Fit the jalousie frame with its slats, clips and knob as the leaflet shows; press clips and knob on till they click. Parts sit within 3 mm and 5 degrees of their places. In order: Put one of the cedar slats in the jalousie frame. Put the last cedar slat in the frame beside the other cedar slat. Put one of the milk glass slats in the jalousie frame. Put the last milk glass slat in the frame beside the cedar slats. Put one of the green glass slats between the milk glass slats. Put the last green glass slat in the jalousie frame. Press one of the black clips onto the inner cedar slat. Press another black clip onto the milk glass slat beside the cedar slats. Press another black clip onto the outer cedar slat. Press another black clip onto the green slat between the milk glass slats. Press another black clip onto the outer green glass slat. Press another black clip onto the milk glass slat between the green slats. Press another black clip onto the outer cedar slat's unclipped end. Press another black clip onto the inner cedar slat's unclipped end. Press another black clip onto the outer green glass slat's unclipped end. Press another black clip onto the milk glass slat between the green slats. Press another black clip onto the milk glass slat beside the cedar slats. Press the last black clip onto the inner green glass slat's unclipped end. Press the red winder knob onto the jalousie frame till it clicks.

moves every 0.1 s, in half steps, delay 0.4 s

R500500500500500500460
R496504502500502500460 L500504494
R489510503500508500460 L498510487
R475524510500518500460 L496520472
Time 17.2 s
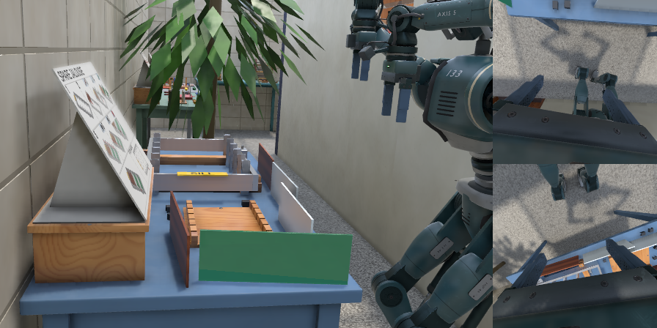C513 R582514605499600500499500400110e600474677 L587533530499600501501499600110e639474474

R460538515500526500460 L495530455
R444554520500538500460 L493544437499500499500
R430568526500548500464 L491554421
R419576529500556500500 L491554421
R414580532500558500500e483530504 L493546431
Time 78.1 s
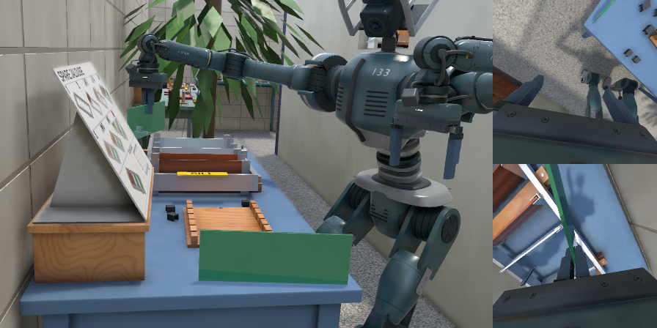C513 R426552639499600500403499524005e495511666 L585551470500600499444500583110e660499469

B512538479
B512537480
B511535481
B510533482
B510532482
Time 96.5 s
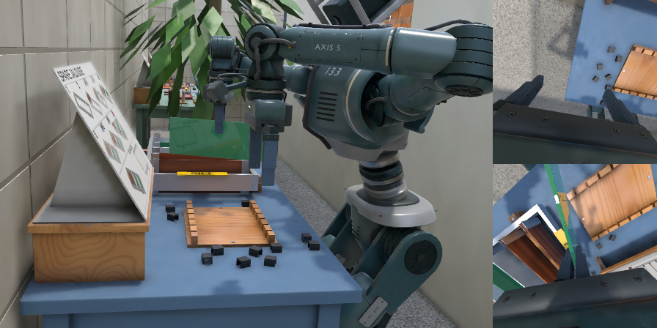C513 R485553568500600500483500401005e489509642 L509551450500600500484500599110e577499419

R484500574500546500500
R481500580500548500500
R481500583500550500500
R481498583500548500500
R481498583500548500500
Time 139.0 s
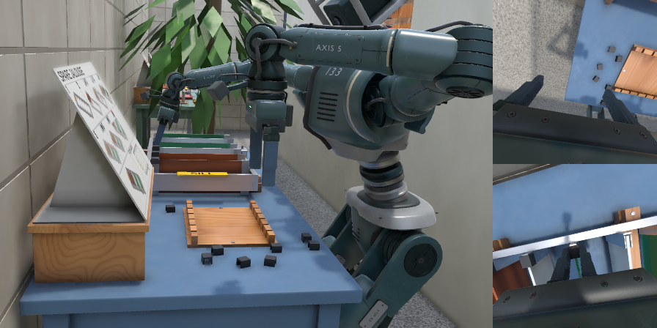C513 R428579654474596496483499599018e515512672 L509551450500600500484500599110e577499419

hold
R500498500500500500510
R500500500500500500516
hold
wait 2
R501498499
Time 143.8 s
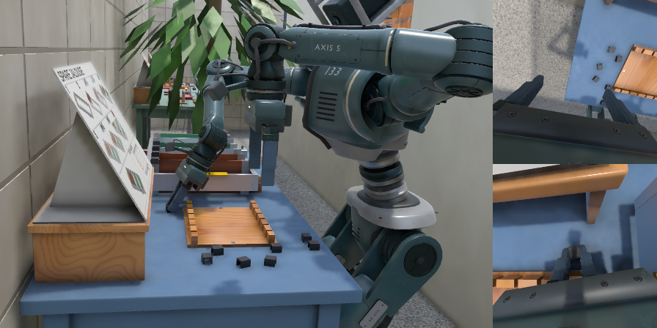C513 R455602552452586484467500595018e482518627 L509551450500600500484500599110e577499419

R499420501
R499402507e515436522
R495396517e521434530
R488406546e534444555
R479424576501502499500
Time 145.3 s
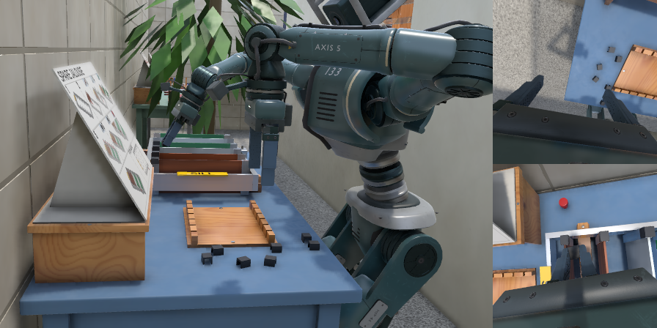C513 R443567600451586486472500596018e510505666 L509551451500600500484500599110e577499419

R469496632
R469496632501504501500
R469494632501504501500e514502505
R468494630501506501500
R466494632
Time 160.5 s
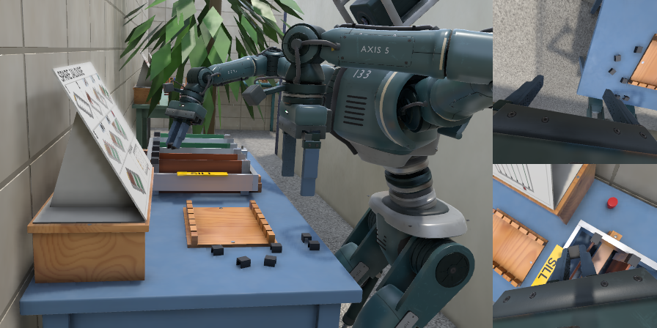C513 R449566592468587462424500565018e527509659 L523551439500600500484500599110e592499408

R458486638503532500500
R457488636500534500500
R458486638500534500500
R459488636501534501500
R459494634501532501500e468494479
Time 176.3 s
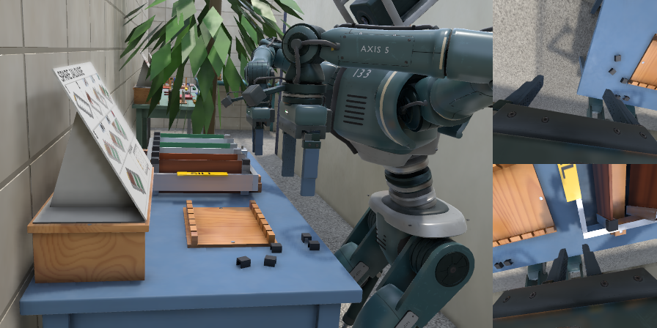C513 R513569573506600502485499599028e512498641 L523551439500600499484501599110e592499408

R541534383498502490500
R541536383500502492500
R541536381500502492500
R540534382498502490500
R540534388498502490500
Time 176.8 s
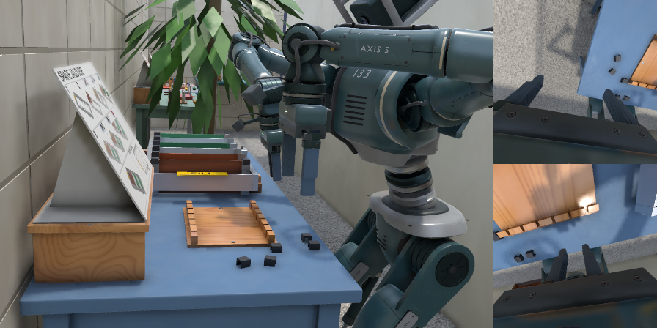C513 R524578545513599504486498599028e498498611 L523551439500600499484501599110e592499408

R535530402498502493500
R529524418498502496500
R517516443
R510512466499500499500
R504506484499500499500
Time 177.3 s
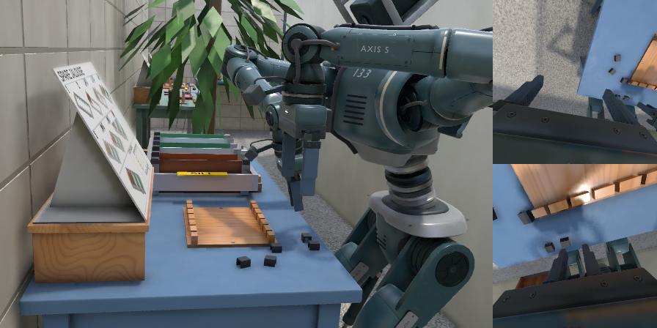C513 R535587515522597504488499599028e496509578 L523551439500600499484501599110e592499408

R500502494
hold
hold
R503514500
R507528498
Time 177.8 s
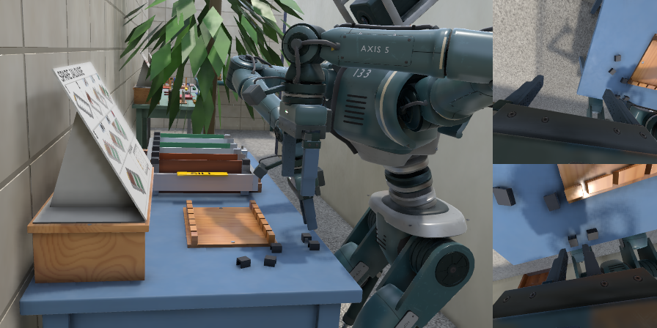C513 R540591501525597504488499599028e500514565 L523551439500600500484500599110e592499408

R513542498
R514550499
R511544499
R508530500500500500472
R506514500
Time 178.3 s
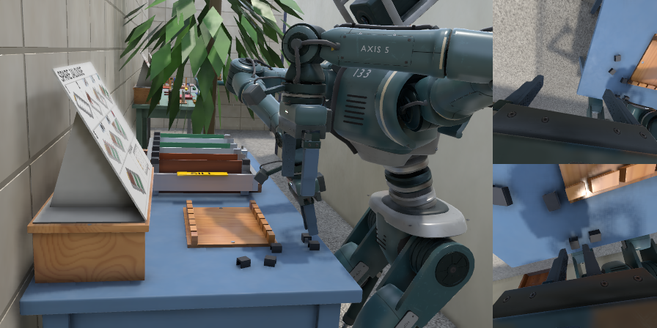C513 R541596501525597504488499599028e500517564 L523551439500600500484500599110e592499408

R501504501
hold
hold
hold
R497488500
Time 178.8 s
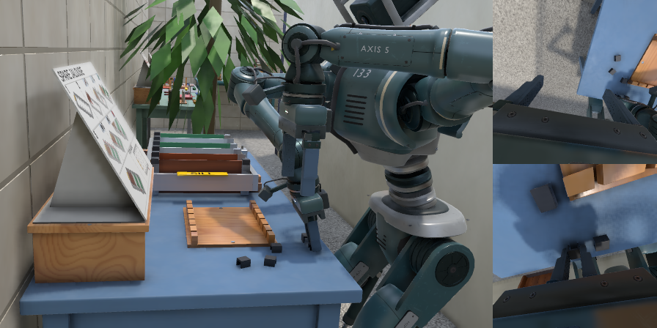C513 R543603501525597504488499599018e501521562 L523551439500600500484500599110e592499408

R493474499
R493448499
R493428505
R484424532500500500500
R476432565
R468452595
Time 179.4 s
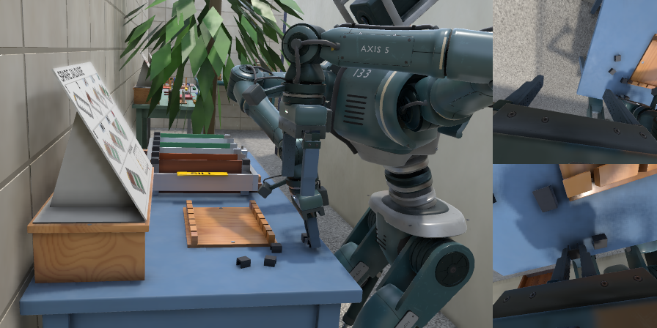C513 R542599501525597504488499599018e501518563 L523551439500600500484500599110e592499408

R461470614500498500500
R459480622
R457480624501498499500
R457480624
R457480624
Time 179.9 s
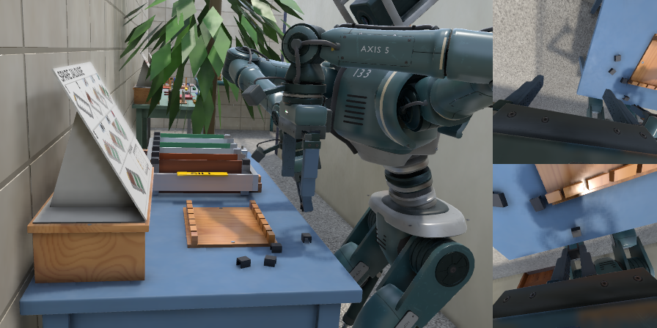C513 R536582516524597503488500599018e495507585 L523551439500600500484500599110e592499408

R459482625503498500500e540486640
R459482622
R457480624501496499500
R457480624
R457480624501498501500
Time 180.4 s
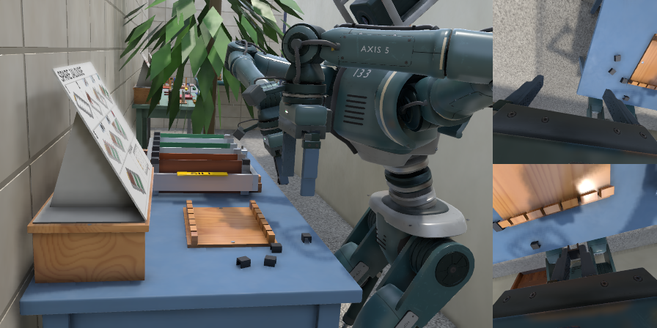C513 R525577549525597502487501599018e500503622 L523551439500600500484500599110e592499408

R457480624501498501500
R457480624e591522581
R456480625503498500500e589522568
R457482624e580524552
R459486619503498500500
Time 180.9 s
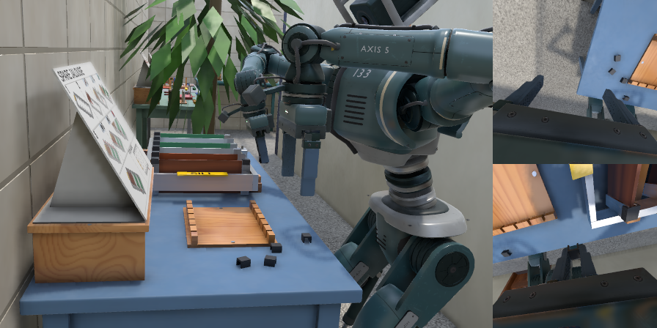C513 R514571581524597503486501599018e521507654 L523551439500600500484500599110e592499408

R465508598
R475532569
R486540539
R495532514
R497518503
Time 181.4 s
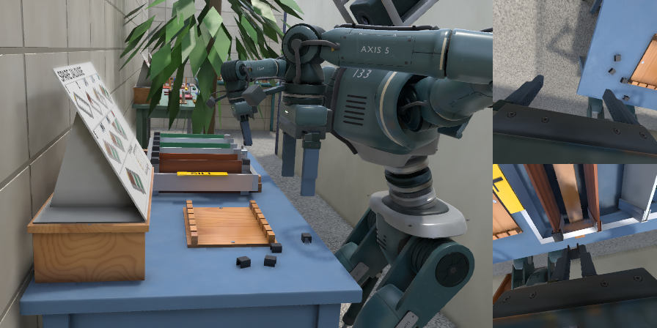C513 R503566613524597503485501599018e541513667 L523551439500600500484500599110e592499408

hold
hold
hold
R500508503
R500516506500498500500
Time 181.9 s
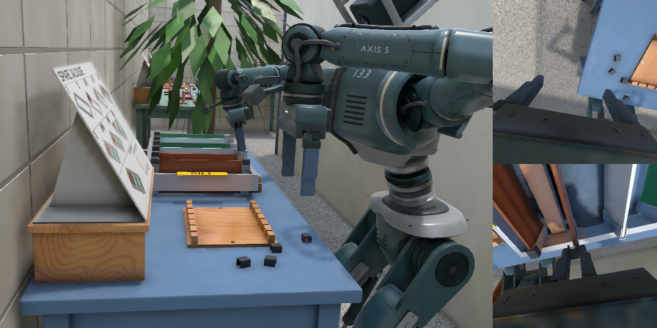C513 R501574620525597504484499599018e543515668 L523551439500600500484500599110e592499408

R500520506
R500520503
R501522501
R500524500
R500522500
R500526500
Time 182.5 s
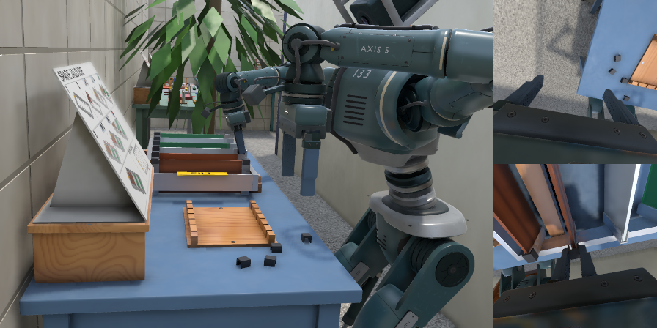C513 R501577621525597505483499599018e543516668 L523551439500600500484500599110e592499408

R500526500
R500526500
hold
hold
R500512500
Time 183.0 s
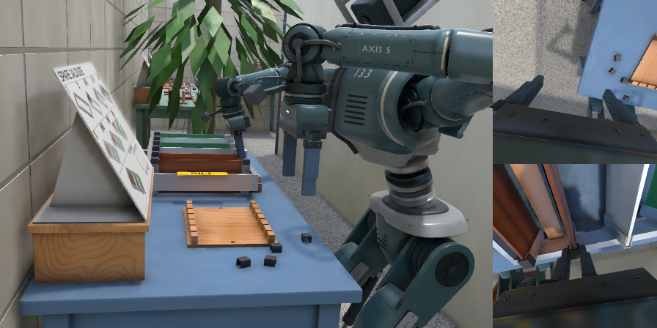C513 R501580621525597505483499599019e542516668 L524551439499600500484500599110e592499408

R500502500
R500498500
R500494500
hold
hold
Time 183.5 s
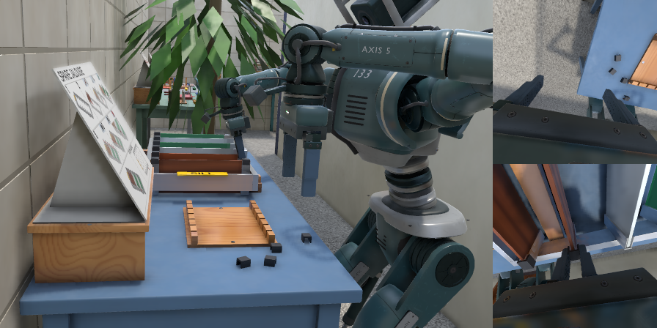C513 R501580621524597505483499599018e543517668 L523551439500600500484500599110e592499408

R500496500500500500510
R500500500500500500516
hold
hold
hold
R500498500
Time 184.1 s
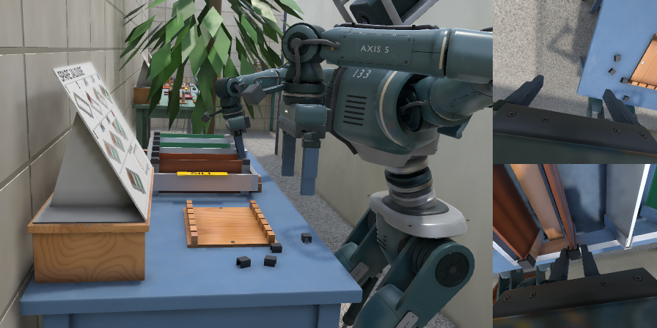C513 R501580621524597505483499599028e543517668 L523551439500600500484500599110e592499408

R500486500
R500468497
R501446490500496500500
R504432474500490503504
R509444440499478507500e472468486
R514470407496466510500e451462474
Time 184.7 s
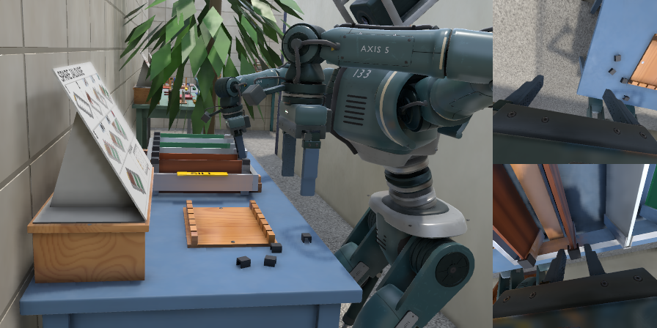C513 R501578621524597505483499599034e543516668 L523551439500600500484500599110e592499408

R517500386496456513500
R520524377494454513500
R520534372491454513500
R520534372489454512500e409476419
R520532369489452512500e408480408
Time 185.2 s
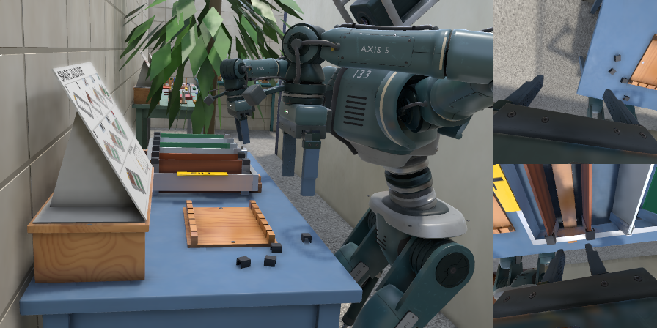C513 R503565606517598507464499593038e533509663 L523551439500600499484500599110e592499408

R518532370488452510500e415490398
R520534369486454509500e423500389
R521534367483454509500e434510383
R521532367482454508500e447516384
R522532366483452506500
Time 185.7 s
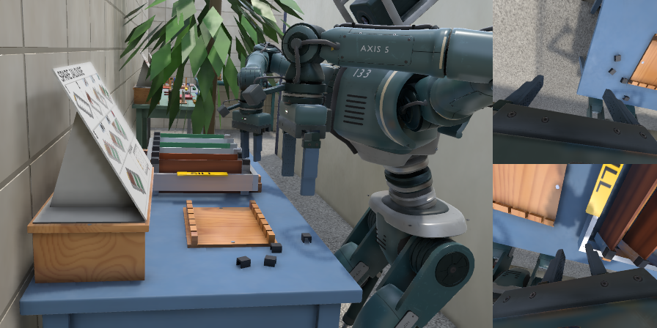C513 R508573572502600505428498569038e509503640 L523551439500600499484501599110e592499408

R522532366483452506500
R522532366483452504500
R522530369482454502500
R521530373482456502500
R518526389484462499500e502530418
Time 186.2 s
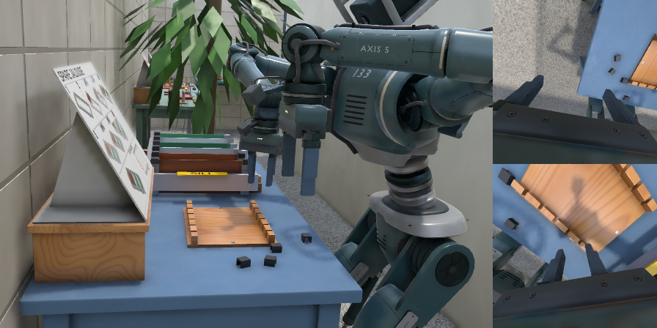C513 R514582537496600492405499533038e495508608 L523551439500600499484501599110e592499408

R516522409487468499500e506526435
R511514437490478499500
R505508462493486499500
R501502482
R500502494499498501500
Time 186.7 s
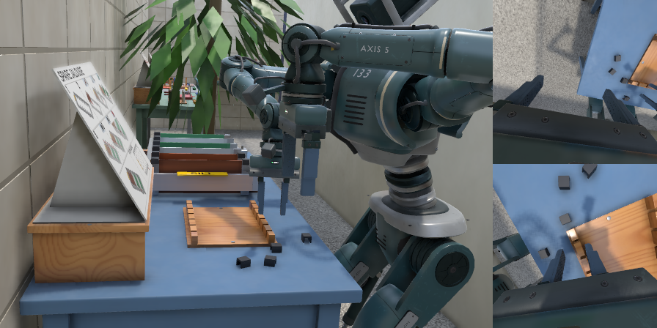C513 R519589508500598479400499497038e494515587 L523551439500600499484501599110e592499408

R500502500
R500502500
hold
hold
R498512496
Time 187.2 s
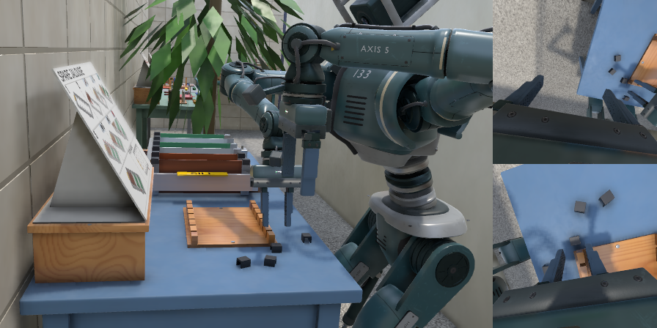C513 R521591498503597475401499485038e495518580 L523551439500600500484500599110e592499408

R500526492
R501542487
R502550486
R502544489
R502530491497500500462
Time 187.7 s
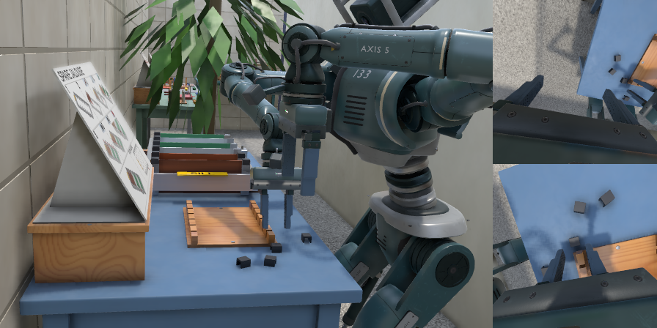C513 R521594497503597475401499485038e495520579 L523551439500600500484500599110e592499408

R501514496
R500504497500500500500
hold
R500500500
hold
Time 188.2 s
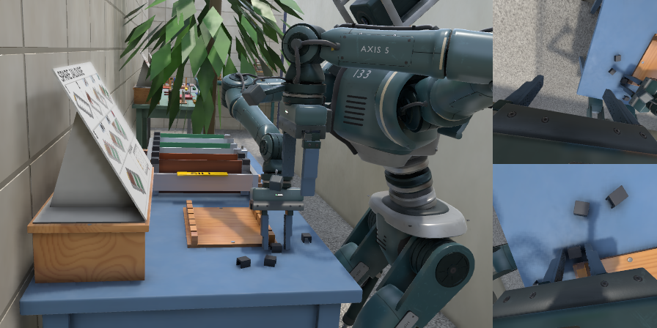C513 R521603495503597474401499485032e496526576 L523551439500600500484500599110e592499408

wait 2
R500492503
R503482506500498500500
R517474508500494500500
R536472508500490500500
R550484508500488500500
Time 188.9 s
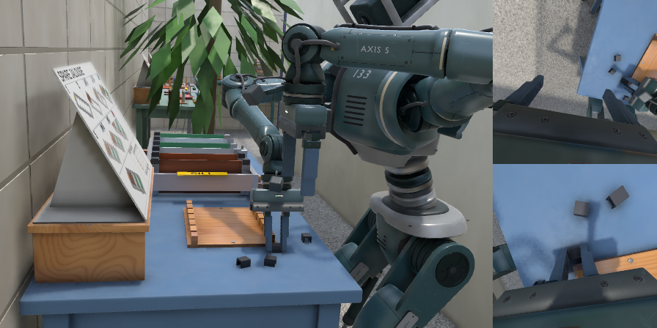C513 R521603495503597474401499485021e496526576 L523551439500600500484500599110e592499408

R554498506500488500500
R536510503501492499500
R516518501
R504522501
R500520500
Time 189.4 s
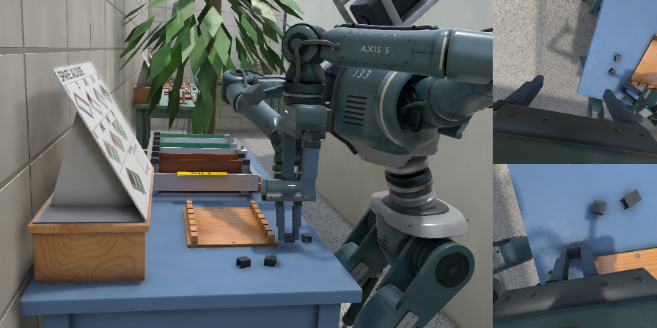C513 R531598497505597474403498477021e496523575 L523551439500600500484500599110e592499408

R499516499
R501512499
R500508500
hold
hold
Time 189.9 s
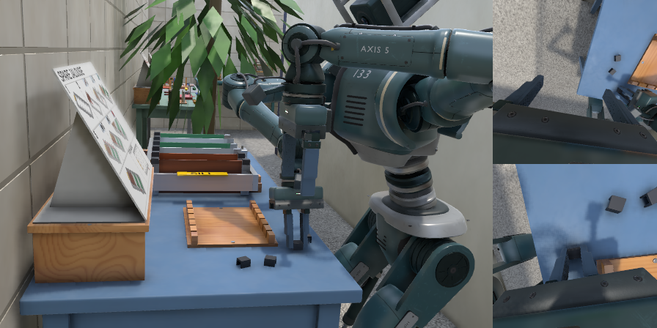C513 R533602497506597475403499476021e497526574 L523551439500600500484500599110e592499408

R500502500500500500510
R500500500500500500516
hold
hold
hold
R500498500
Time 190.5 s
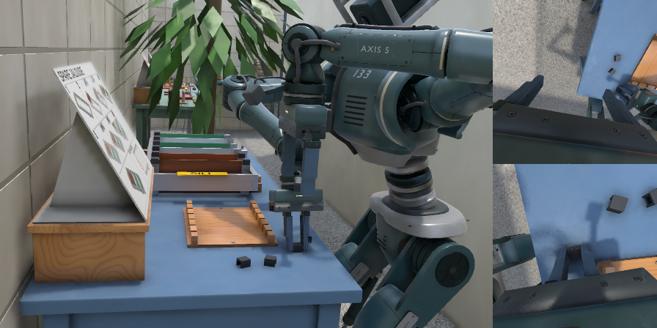C513 R533603497506597475403500475027e497527574 L523551439500600500484500599110e592499408

R500488500
R497474500500500500497
R483452498e496462507
R463436493e492456515
R436452487501510501500
R420480487504524501500
